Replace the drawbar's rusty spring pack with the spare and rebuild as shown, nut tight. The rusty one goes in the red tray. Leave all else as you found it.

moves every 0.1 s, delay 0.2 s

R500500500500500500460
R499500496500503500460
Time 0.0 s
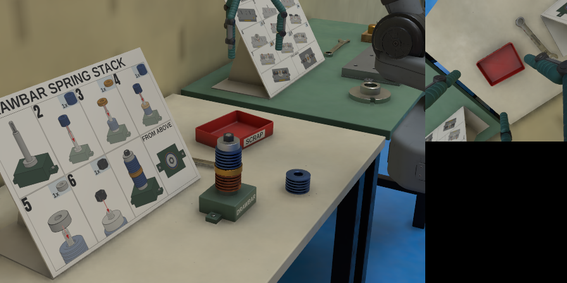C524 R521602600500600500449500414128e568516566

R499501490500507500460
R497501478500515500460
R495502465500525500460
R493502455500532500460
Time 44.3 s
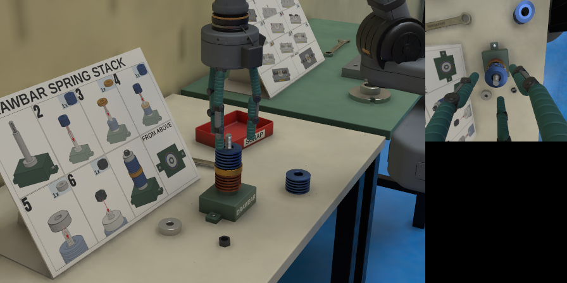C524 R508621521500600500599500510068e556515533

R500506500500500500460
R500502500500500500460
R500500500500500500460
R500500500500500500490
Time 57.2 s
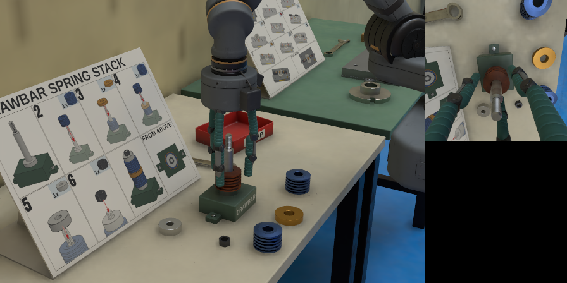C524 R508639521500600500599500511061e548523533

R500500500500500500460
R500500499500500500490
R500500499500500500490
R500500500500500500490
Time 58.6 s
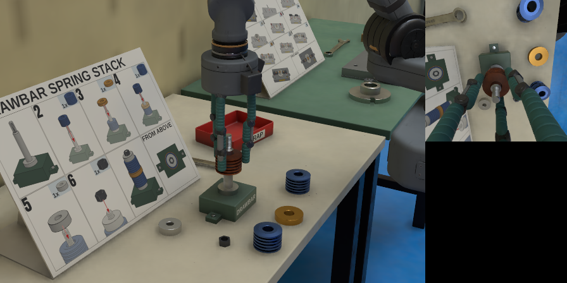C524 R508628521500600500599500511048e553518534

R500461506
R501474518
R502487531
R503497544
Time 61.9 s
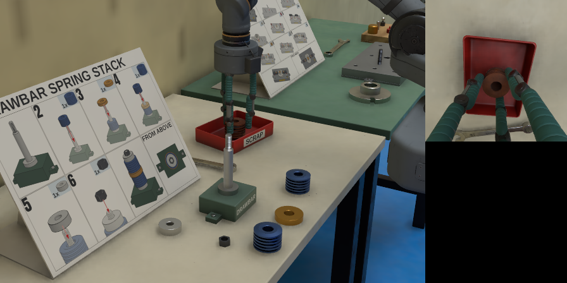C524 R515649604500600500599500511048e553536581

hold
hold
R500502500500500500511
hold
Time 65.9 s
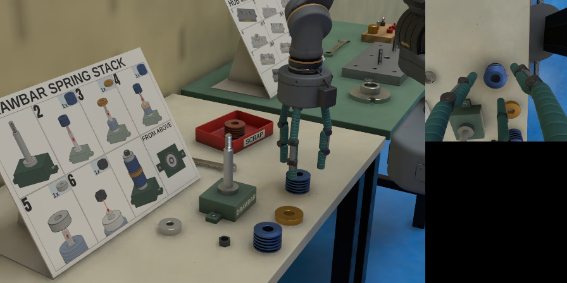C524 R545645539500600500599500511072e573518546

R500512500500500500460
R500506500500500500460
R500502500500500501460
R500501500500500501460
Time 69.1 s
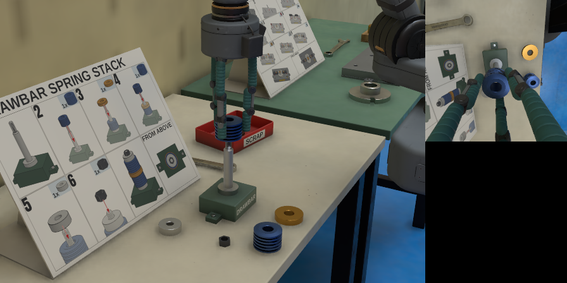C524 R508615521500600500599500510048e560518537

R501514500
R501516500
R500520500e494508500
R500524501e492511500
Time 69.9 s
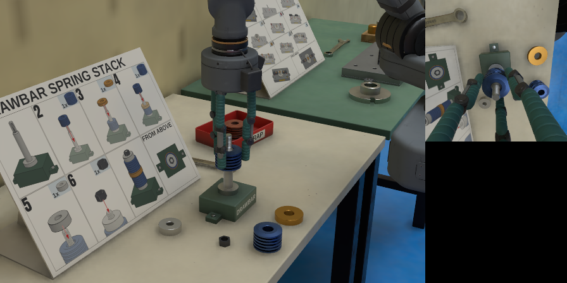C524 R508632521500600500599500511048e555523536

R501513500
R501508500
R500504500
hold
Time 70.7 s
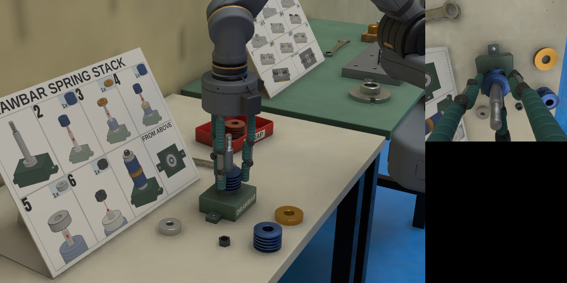C524 R508641521500600500599500511049e550528535

hold
hold
hold
R500497500
R500492500
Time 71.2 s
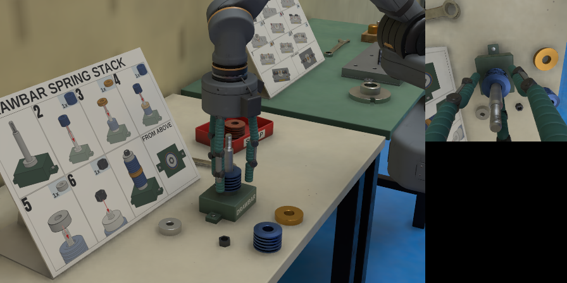C524 R508641521500600500599500511064e550528535

R500481500
R500469500
R500460500
R500453500
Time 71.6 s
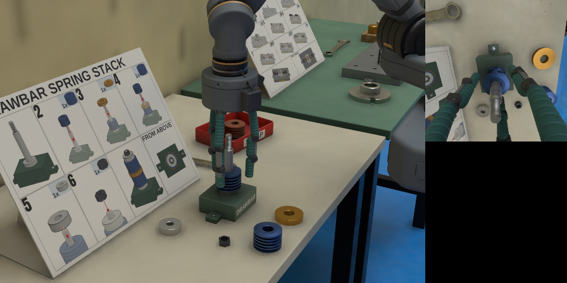C524 R508637521500600500599500511064e552526535

R501455500
R502462499
R507473497500500499516
R516485493
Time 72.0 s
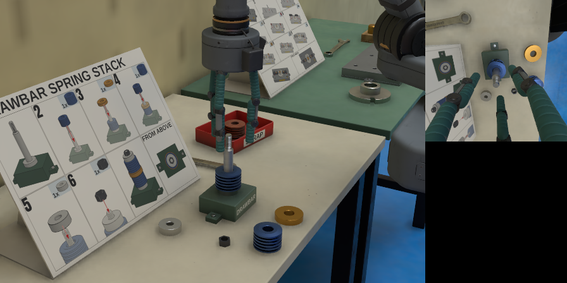C524 R508618521499600499599501511064e559519538

R528494490
R539498486
R544504484
R543512484
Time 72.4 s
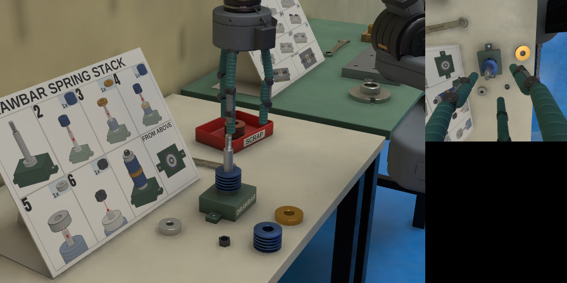C524 R515611518500600499599500511074e567515538

R536523487
R526534491
R515543494
R506549497e481515485
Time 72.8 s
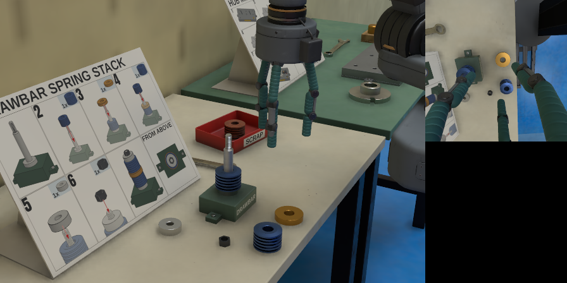C524 R533616512499600500599501511080e577512538

R502548499e478521484
R500544501
R499534501
R500523500
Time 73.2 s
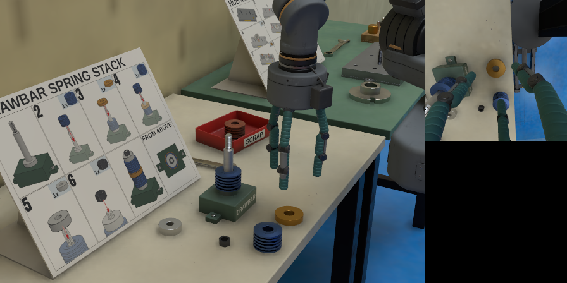C524 R537636510501600500599499511080e570518532

R500512500
R500504500
hold
hold
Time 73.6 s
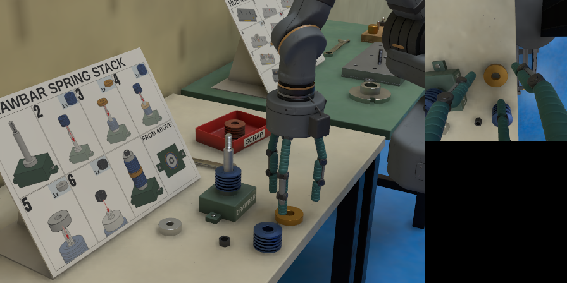C524 R537647510500600500599500511080e564523528

hold
R500503500
R500507500500500500486
R500513500
R500516500
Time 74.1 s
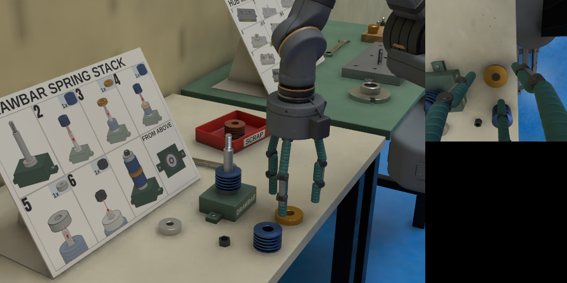C524 R537648511500600499599500511080e563524528

R500514500
R500509500500500500460
R500505500500500500460
R500502500500500501460
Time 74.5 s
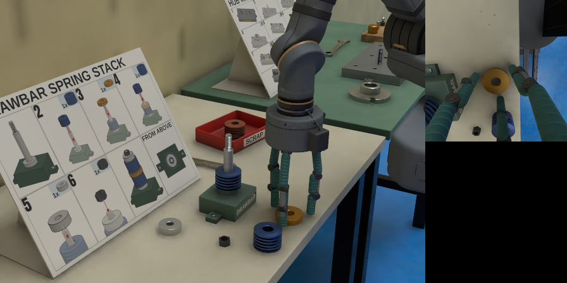C524 R537654511501600500599499511065e560527526

R500501500500500501460
R500500500500500500490
R500500500500500500490
R500499500500500500490
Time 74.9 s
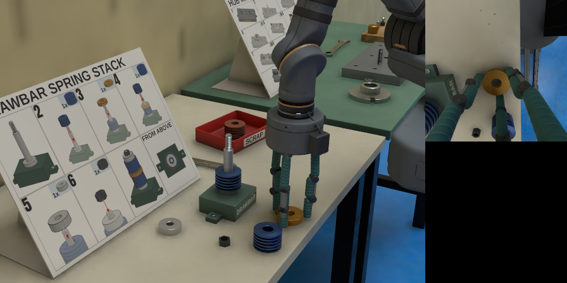C524 R537654511500600500599500511053e560528525

R500495500
R500487500
R500475500
R501463500
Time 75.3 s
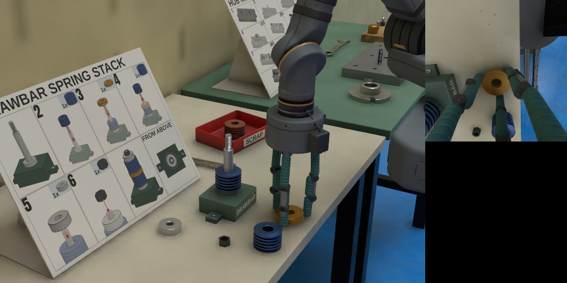C524 R537653511500600500599500511052e560527526

R501454500
R500450500
R499449500
R497449501
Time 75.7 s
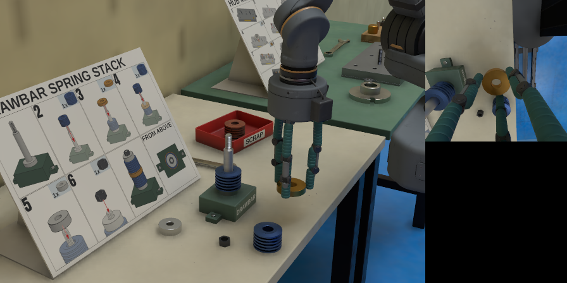C524 R537636511500600499599500511052e568519531

R491453504
R482458506
R470470510
R460481514
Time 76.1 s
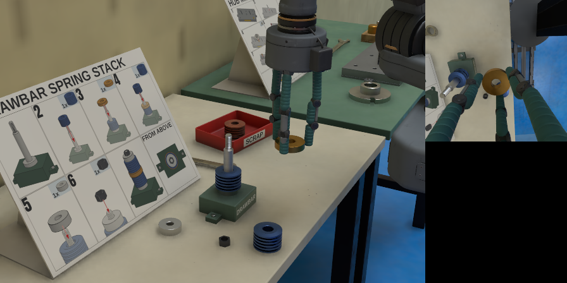C524 R535615512500600499599500511052e578512538

R455492516
R456498516
R464506513
R475512509
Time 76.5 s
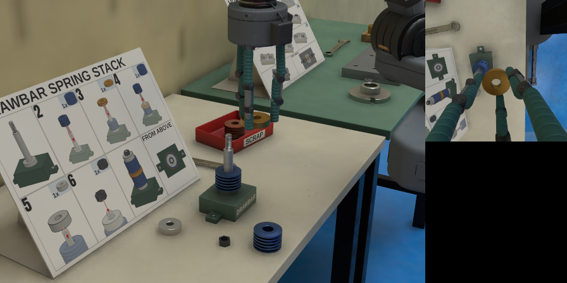C524 R518608518501600499599499510052e570513539

R486515505
R495515502
R499512500
R500508499
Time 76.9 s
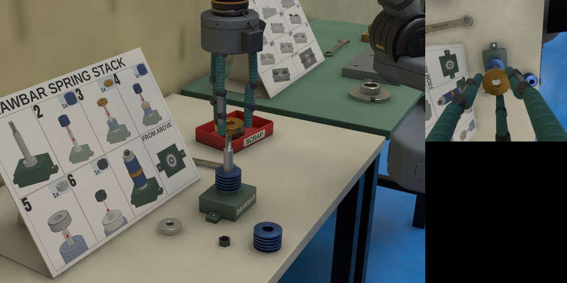C524 R508614521500600499599500510052e561517538

R500504500
R501501500
hold
hold
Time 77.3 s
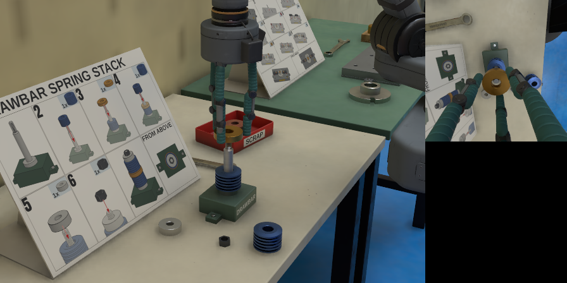C524 R508617521500600500599500510052e559518537

R500505500
R500510500
R500515500
R500517500e495510500
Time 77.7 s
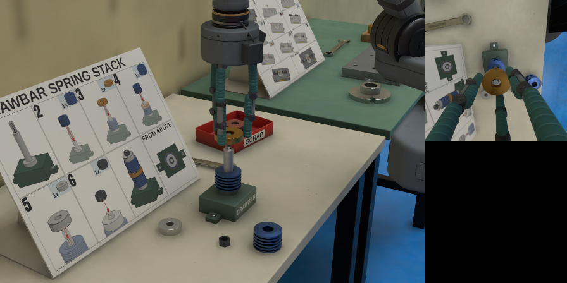C524 R508618521500600500599500510052e559518537

R500520500e495510500
R500521500
R500521499
R500518499
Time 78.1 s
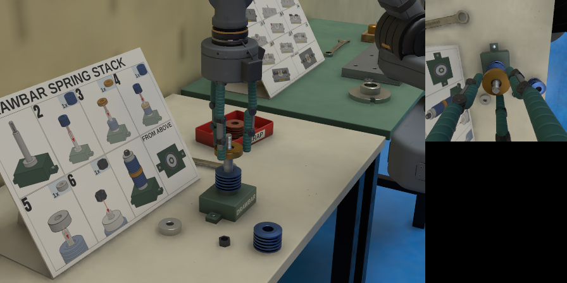C524 R508626521500600499599500511052e557522537

R501513499
R500509499
R500505499
hold
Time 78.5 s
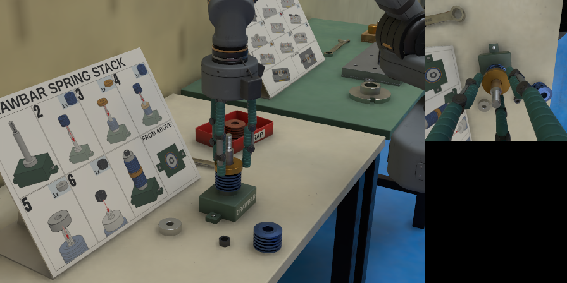C524 R508634521500600500599500510052e554524536

hold
R500502500500500500515
hold
hold
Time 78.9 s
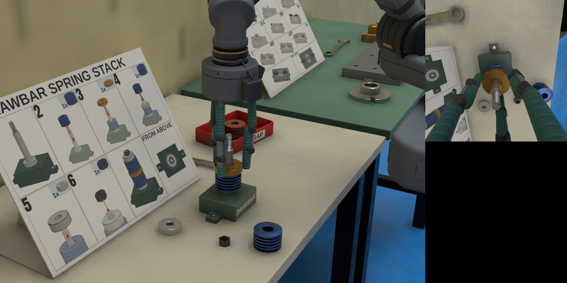C524 R508634521500600500599500510052e553525536

R500500500
hold
hold
R500497500
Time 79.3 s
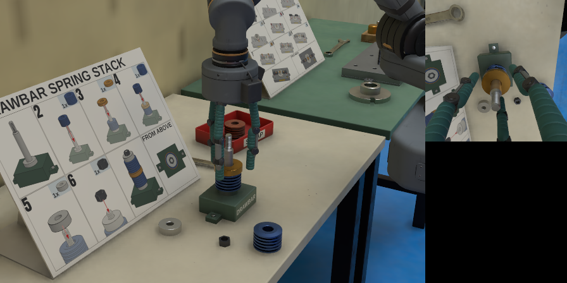C524 R508635521500600500599500510068e553525536

R500491500
R500480500
R500467500
R500459500
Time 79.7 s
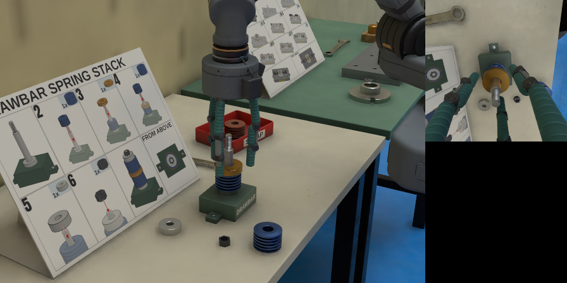C524 R508632521500600500599500510068e554524536

R500457500
R503465495500500499508
R506478488
R511490477
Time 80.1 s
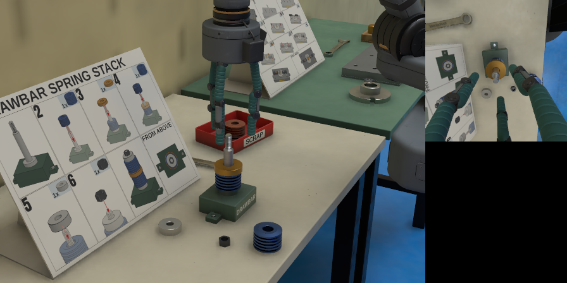C524 R508615521499600499599501510068e560518538

R517496465
R521500457
R523502452
R522508454
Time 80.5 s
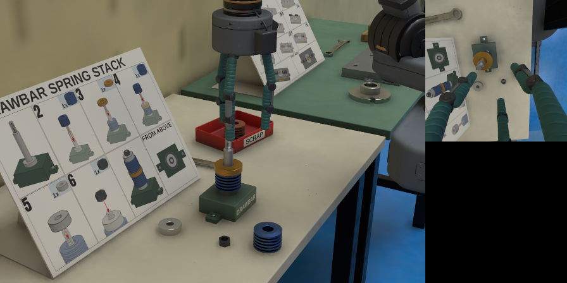C524 R514610509500600500599500510076e564516535

R520518460
R515531470
R509543481
R504548491
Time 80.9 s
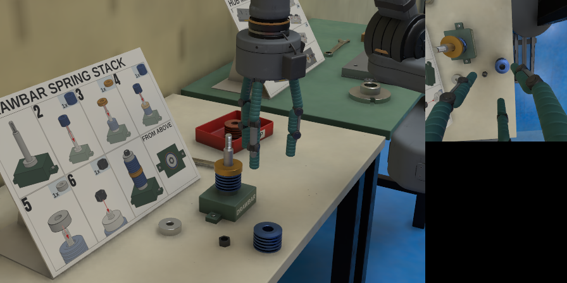C524 R523616491500600500599500510076e565516526

R501547498e487520487
R500537500
R500525502
R500514501
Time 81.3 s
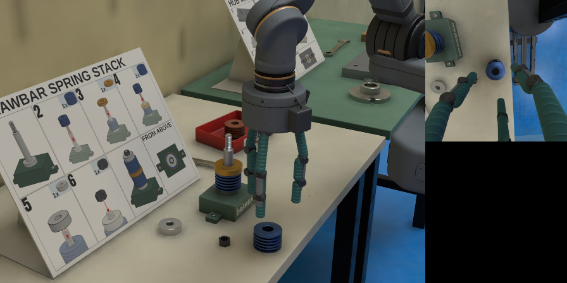C524 R525636487500600500599500510076e559523517

hold
hold
hold
R499505500
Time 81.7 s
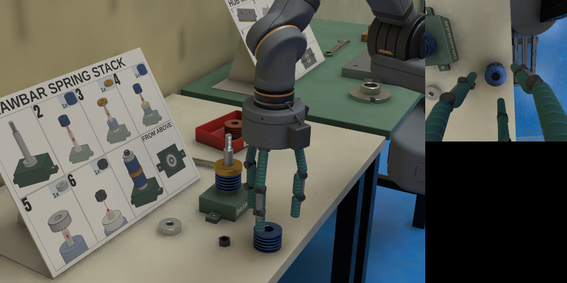C524 R525641487500600500599500510076e557526516

R499511500500500500486
R500518501
R500523500
R501520500
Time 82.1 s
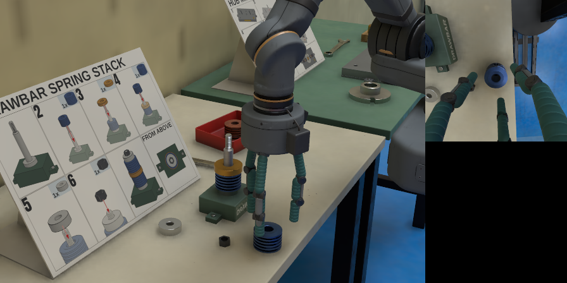C524 R524644487500600500599500510071e556527515

R500514500500500500460
R500507500500500500460
R500503500500500500460
R500501500500500500460
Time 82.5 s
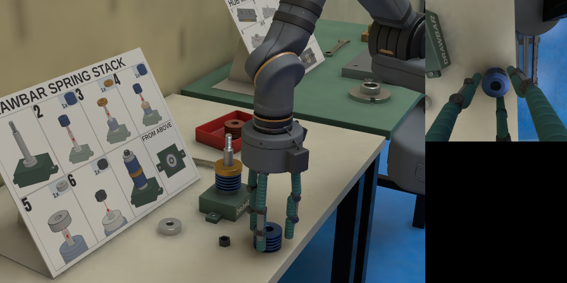C524 R525652487500600500599500510055e553532512

R500501500500500500490
R500501500500500500490
R500500500500500500490
R500494500
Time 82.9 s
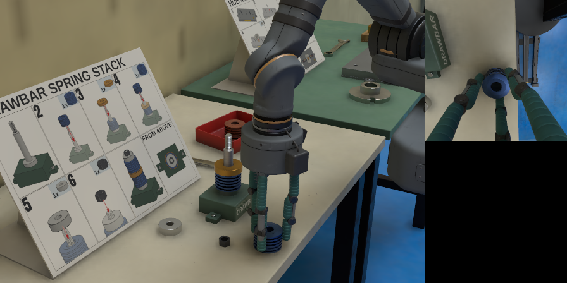C524 R525652487500600500599500510049e552532512

R500486500
R500471500
R500458500
R500449500
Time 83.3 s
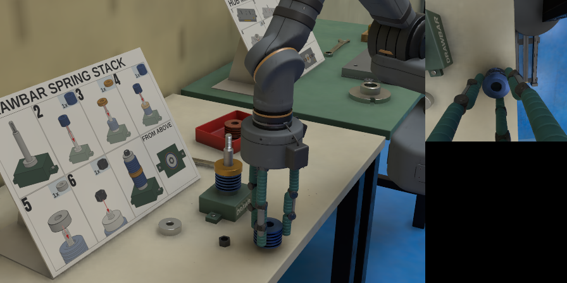C524 R525648487500600500599500510049e553531513

R500445500
R499444501
R498446505
R493452514
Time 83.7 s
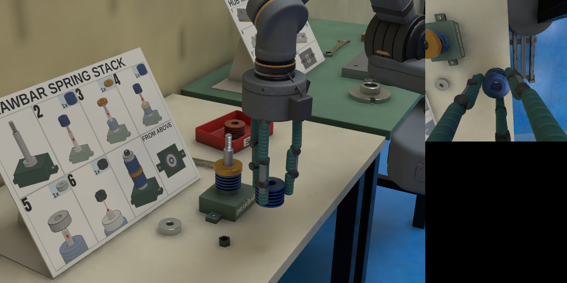C524 R525626488500600500599500510049e560521519

R488462524
R482475536
R478487544
R476495548
